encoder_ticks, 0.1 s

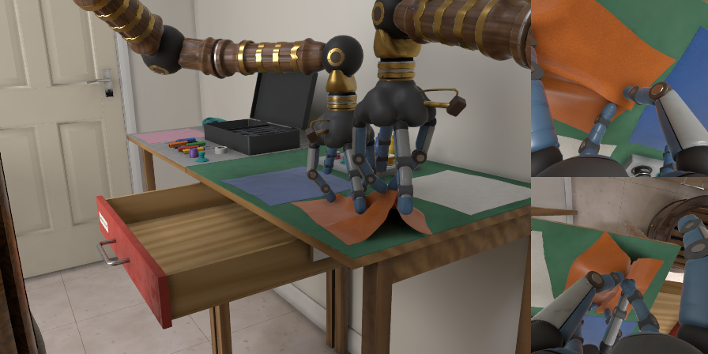R joints 38 61 -92 113 62 -99 -65, 570 -65 904, 0 0 -100, -74 67 0, 0, tips 0 -3 177, 121 0 175, 0 16 177, -121 0 174. L joints 40 62 -98 103 61 -89 32, 621 102 838, 0 0 -100, -84 54 0, 23, tips 0 21 178, 146 0 158, 0 -22 179, -146 0 157. Torso joints 385. Base. Camera -70 -560 1134, 58 78 -26, 80 -60 -3
2483,2740,997,3335,2751,925,1313,0,0,-3,177,121,0,175,0,16,177,-121,0,174,2501,2755,937,3216,2742,1037,2416,23,0,21,178,146,0,158,0,-22,179,-146,0,157,385,0,0,2048

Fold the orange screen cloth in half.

2483,2740,997,3335,2751,925,1313,0,0,-1,176,121,0,175,0,14,175,-121,0,175,2502,2754,935,3214,2740,1039,2415,34,0,29,179,147,0,157,1,-29,180,-146,0,157,385,0,0,2048
